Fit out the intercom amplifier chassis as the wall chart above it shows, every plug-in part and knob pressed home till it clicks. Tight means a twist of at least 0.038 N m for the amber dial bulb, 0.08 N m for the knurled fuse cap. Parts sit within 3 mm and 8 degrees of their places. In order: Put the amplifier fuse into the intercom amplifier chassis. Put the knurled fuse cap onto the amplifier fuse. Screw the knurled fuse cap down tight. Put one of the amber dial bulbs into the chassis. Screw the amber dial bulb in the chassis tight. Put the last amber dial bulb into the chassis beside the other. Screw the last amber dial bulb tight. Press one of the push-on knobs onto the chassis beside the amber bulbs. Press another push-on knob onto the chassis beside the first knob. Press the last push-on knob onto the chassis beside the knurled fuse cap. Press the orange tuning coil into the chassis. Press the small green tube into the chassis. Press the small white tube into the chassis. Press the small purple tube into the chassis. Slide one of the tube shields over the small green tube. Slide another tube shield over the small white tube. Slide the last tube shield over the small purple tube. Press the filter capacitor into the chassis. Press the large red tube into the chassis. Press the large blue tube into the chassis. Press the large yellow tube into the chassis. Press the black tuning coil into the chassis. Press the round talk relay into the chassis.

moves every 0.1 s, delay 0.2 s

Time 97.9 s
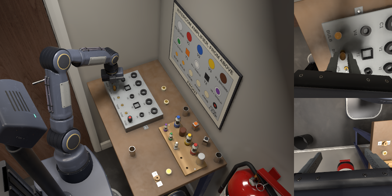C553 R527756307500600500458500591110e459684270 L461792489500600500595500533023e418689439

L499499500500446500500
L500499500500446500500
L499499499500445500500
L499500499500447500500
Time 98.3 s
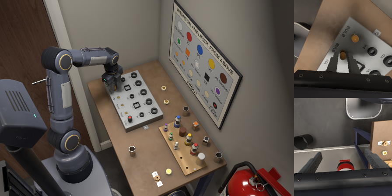C553 R527756307500600500458500591110e459684270 L461792489500600500544500590023e420689438

L499500499500446500500
L499499500500446500500
L499499499500446499500
L499499499500447499500
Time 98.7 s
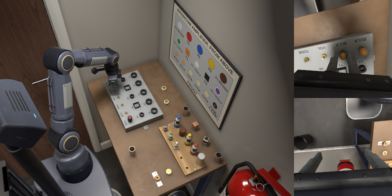C553 R527756307500600500458500591110e459684270 L461792489500600500467500595023e422688437

L499499499500446500500
L500499500500445500500
L500499500500445500500
L499499500500445500500
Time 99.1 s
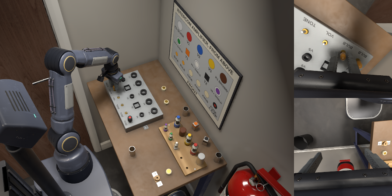C553 R527756307500600500458500591110e459684270 L461792489500600500411500545023e424688436

L499499499500446500500
L499500499500446499500
L499500499500446499500
L499500499500446500500
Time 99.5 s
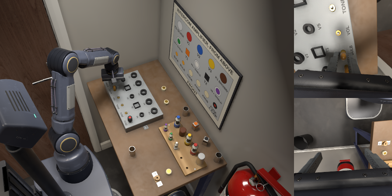C553 R527756307500600500458500591110e459684270 L461792489500600500405500469023e427687435

L499499499500445500500
L499499499500445500500
L499499499500445500500
L499499499500447500500
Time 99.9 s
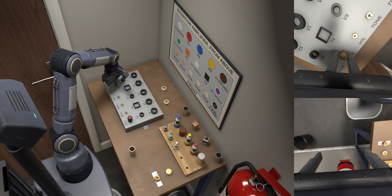C553 R527756307500600500458500591110e459684270 L461792489500600500456500410023e430687433

L500499500500446500500
L500499500500447500500
L499500499500447500500
L499500499501449500500
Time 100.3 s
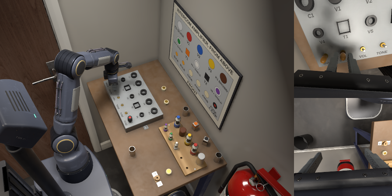C553 R527756307500600500458500591110e459684270 L461792489499600499530500405023e435687431

L499499499501467500500
hold
hold
L499499500500500500492
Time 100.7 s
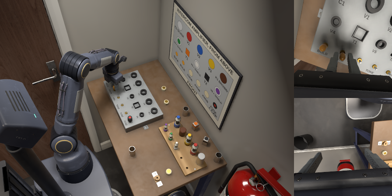C553 R527756306500600500458500591110e459684270 L461792489500600500572500430023e438687429

hold
hold
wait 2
L500500499500500499493
hold
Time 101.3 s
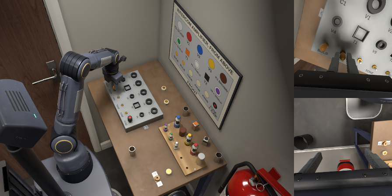C553 R527756307500600500458500591110e459684270 L461792489499600500572501430015e438687429

hold
hold
hold
L500500499500522500500
L499500499500544500500
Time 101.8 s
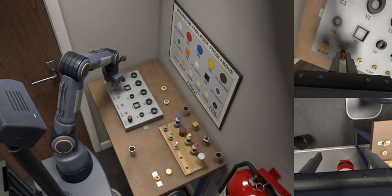C553 R527756307500600500458500591110e459684270 L461792489500600500572500430014e438687429

L499500499499553500500
L499500499499553500500
L499500499500553500500
L499500499500554499500
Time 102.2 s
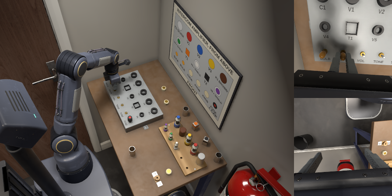C553 R527756306500600500458500591110e459684270 L461792489499600500521500402014e434687432

L499500499499554500500
L499500499500554500500
L500500499500553500500
L500500500500554500500
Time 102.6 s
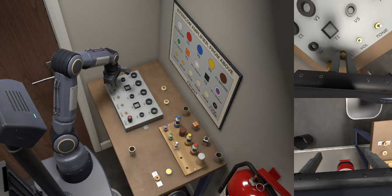C553 R527756306500600500458500591110e459684270 L461792489500600500447500415014e429687433

L500500500500553500500
L500500500500554500500
L500500500500554500500
L500500500500553500500
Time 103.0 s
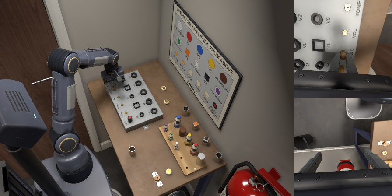C553 R527756306500600500458500591110e459684270 L461792489500600500403500477014e426688435

L500500500500554500500
L500500500500553500500
L500500500501553500500
L500500500501554500500
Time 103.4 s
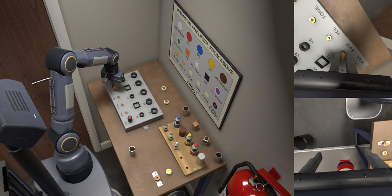C553 R527756306500600500458500591110e459684270 L461792489500600500414500551014e424688437

L500500500500554500500
L500500500500553500500
L500500499500553499500
L500500499500553499500
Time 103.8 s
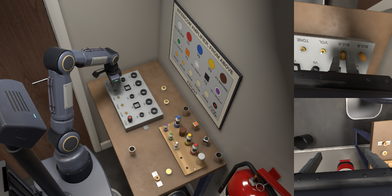C553 R527756306500600500458500591110e459684270 L461792489500600500475500597014e422689438

L500500499500554500500
L500500499501550500510
L500500499501532499509
L500500499500512499500
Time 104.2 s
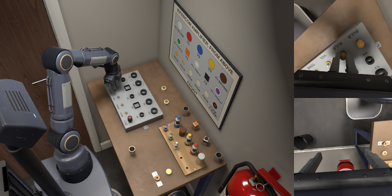C553 R527756307500600500458500591110e459684270 L461792489500600500550501587014e420689439

hold
L500500499500500500500
hold
L499499500500496500500
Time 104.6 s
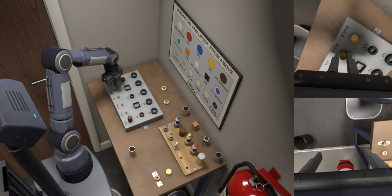C553 R527756307500600500458500591110e459684270 L461792489500600500565500576024e420689439

L499499500500478500500
L499499499500459500500
L499499499500449500500
L499499499500446500500
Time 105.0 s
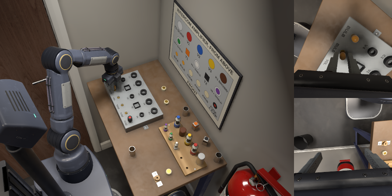C553 R527756307500600500458500591110e459684270 L461792489500600500549500587023e420689439

L500499500500446500500
L500499499500447500500
L499499499500447500500
L499500499500446500500
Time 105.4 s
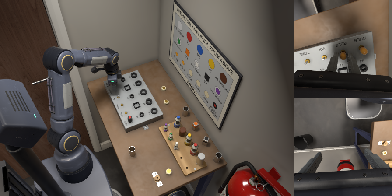C553 R527756307500600500458500591110e459684270 L461792489500600500474500597023e422688438

L499500500500446500500
L499499500500446500500
L499499499500448500500
L500499499501447500500
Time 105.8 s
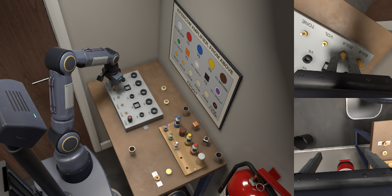C553 R527756307500600500458500591110e459684270 L461792489500600500413500550023e425688436

L500499499501446500500
L499499499500447499500
L499500499500447499500
L499500499500446500500
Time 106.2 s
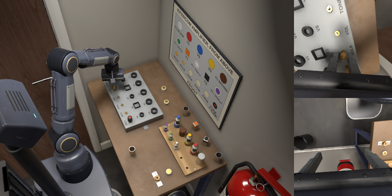C553 R527756307500600500458500591110e459684270 L461792489499600500403500477023e427687435

L499499500500448500500
L499499500500446500500
L499499499500447500500
L499499499500447500500
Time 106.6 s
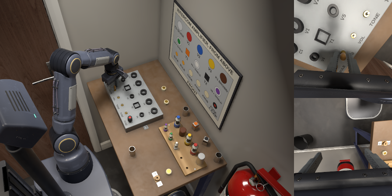C553 R527756307500600500458500591110e459684270 L461792489500600500447500415023e430687433

L499499499500447499500
L499499499500447499500
L499500499500448500500
L499500500500450500500
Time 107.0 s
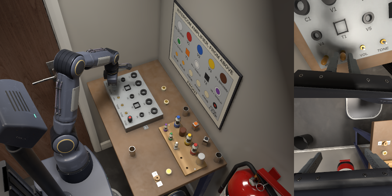C553 R527756307500600500458500591110e459684270 L461792489500600500522500403023e434687431

L500499500500468500500
L499499500500488500500
hold
L499500499500500500492
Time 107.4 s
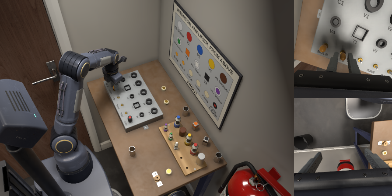C553 R527756306500600500458500591110e459684270 L461792489500600500571500430023e438687430

hold
hold
L499499500
hold
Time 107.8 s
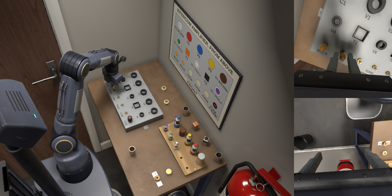C553 R527756307500600500458500591110e459684270 L461792489500600500572500430023e438687430

L499499499500500500493
hold
hold
hold
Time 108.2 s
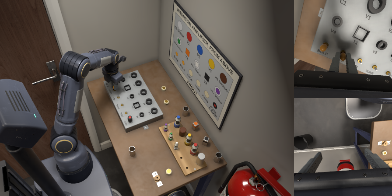C553 R527756307500600500458500591110e459684270 L461792489500600500572500430014e438687430

hold
L500499499500522500500
L500499499500543500500
L499499499500553500500
L499499499500553500500
L499499499500554500500
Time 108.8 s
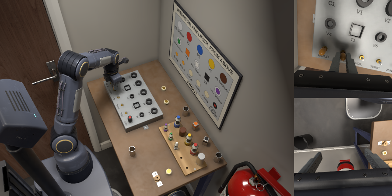C553 R527756307500600500458500591110e459684270 L461792489500600500540500408014e435687431

L499499499500552500500
L499499499500554500500
L499499499500554500500
L499499500500553499500
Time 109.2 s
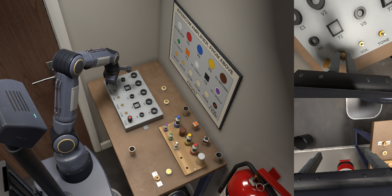C553 R527756307500600500458500591110e459684270 L461792489499600500464500407014e430687433

L500499500500553499500
L500499500500553500500
L500499500501554500500
L500499500500553499500
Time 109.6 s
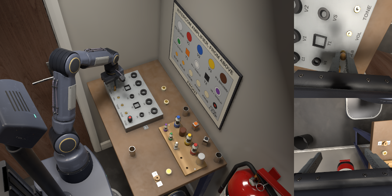C553 R527756306500600500458500591110e459684270 L461792489499600500409499459014e427688435

L500499500500554499500
L500499500500554500500
L500499500501553499500
L500499500500553499500
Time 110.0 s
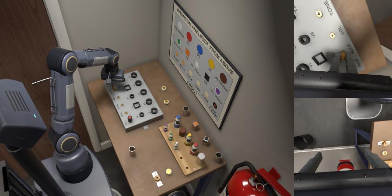C553 R527756307500600500458500591110e459684270 L461792489500600500406500534014e424688437

L500499500500554500500
L500499500500553500500
L500499500500553499500
L500499499500554499500
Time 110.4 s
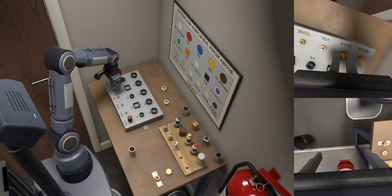C553 R527756307500600500458500591110e459684270 L461792489499600500456500590014e422689438

L500499499500554500500
L500499499500554500500
L500499499500549500510
L500499499500532499509
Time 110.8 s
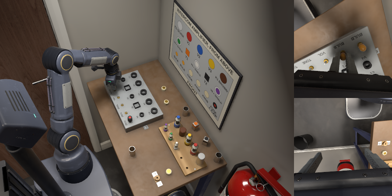C553 R527756307500600500458500591110e459684270 L461792489500600500524500597014e421689439

hold
hold
hold
hold
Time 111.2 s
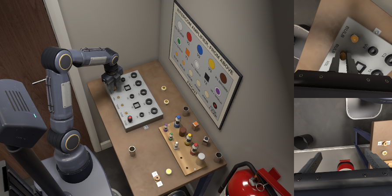C553 R527756307500600500458500591110e459684270 L461792489501600500565500576024e419689439

L499499499500496500500
L499499499500479500500
L499499499500459500500
L499499500500449500500
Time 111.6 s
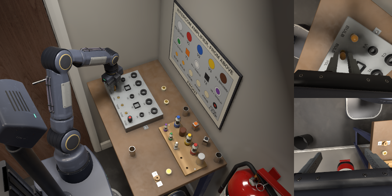C553 R527756307500600500458500591110e459684270 L461792489500600500561500579023e420689439

L500500500500447500500
L500500499500446500500
L499499499500446500500
L499499499500446500500
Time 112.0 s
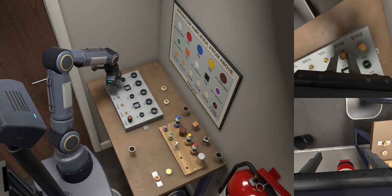C553 R527756307500600500458500591110e459684270 L461792489500600500493500600023e422689438

L499499500500447500500
L499499500500447500500
L499499499500448500500
L499499499500446499500
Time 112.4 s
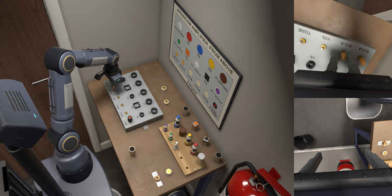C553 R527756307500600500458500591110e459684270 L461792489500600500425500567023e424688437

L499499499500447499500
L499499499500446500500
L500500499500446500500
L500500500500447500500
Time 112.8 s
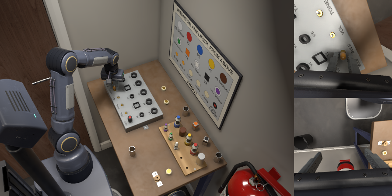C553 R527756307500600500458500591110e459684270 L461792489500600500400500495023e426688435

L499499499500447500500
L499499499500446500500
L499499499500446499500
L499499500500446499500
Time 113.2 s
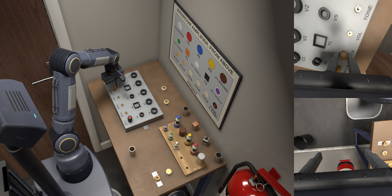C553 R527756307500600500458500591110e459684270 L461792489499600500432500427023e429687434

L499499499500447500500
L499500499500447500500
L499500499500446500500
L499500500500446500500
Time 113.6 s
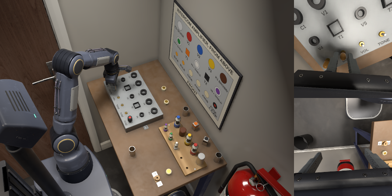C553 R527756307500600500458500591110e459684270 L461792489500600500502500400023e433687432

L499499500500450500500
L499499499500468500500
L499499499500488500500
hold
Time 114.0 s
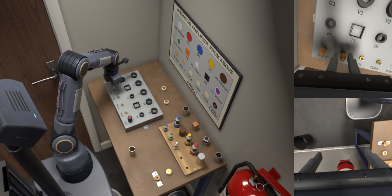C553 R527756307500600500458500591110e459684270 L461792489500600500568500427023e438687430

L499499500500500500492
hold
hold
hold
hold
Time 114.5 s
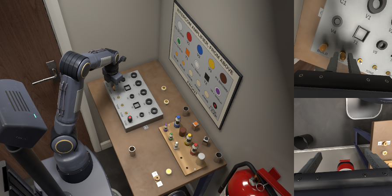C553 R527756307500600500458500591110e459684270 L461792489500600500572500430023e438688430

L500499499500500500493
hold
hold
hold
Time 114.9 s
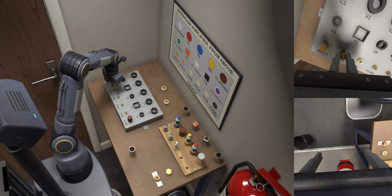C553 R527756307500600500458500591110e459684270 L461792489500600500572500430014e438688430

L500499499500500499494
hold
hold
L500500499500523500500
L500500499500545500500
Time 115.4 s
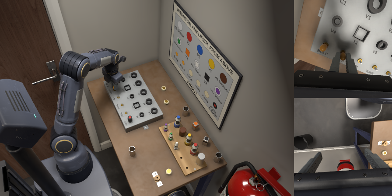C553 R527756307500600500458500591110e459684270 L461792489500600500572500430014e438688430

L500500499500555499500
L499500499500555499500
L499500499500557500500
L500500499500556500500
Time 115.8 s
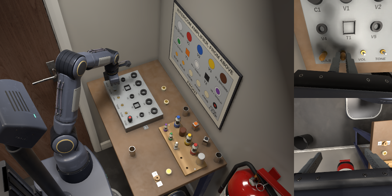C553 R527756307500600500458500591110e459684270 L461792489500600500509500400014e433687432

L500500499500556500500
L500500499500555500500
L500500499500556500500
L500500499499556500500
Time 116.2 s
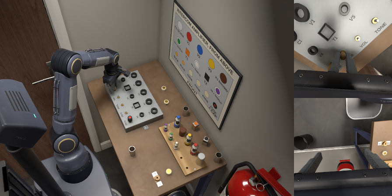C553 R527756306500600500458500591110e459684270 L461792489499600500435500424014e429687434

L500500500499555500500
L500500500500556500500
L500499500500556499500
L500499500500556500500
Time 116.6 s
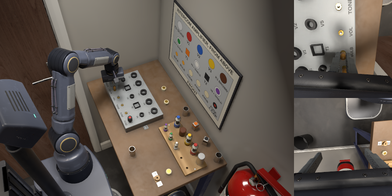C553 R527756306500600500458500591110e459684270 L461792489499600500400499495014e426688436

L500499500500554500500
L500499500500556500500
L500499500500556499500
L500499499500556500500
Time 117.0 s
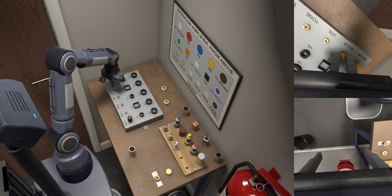C553 R527756307500600500458500591110e459684270 L461793489500600500427500568014e423688437

L500499499501556500500
L500499499500554500500
L500499499500546500500
L500499499500535500500
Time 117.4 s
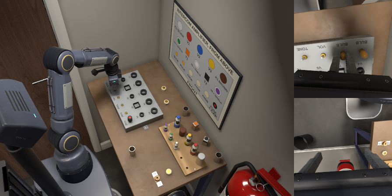C553 R527756307500600500458500591110e459684270 L461793489500600500498500600014e421689438

L500499499500530499500
L500499499500529500500
L500499499500529500500
L499499500500528500500
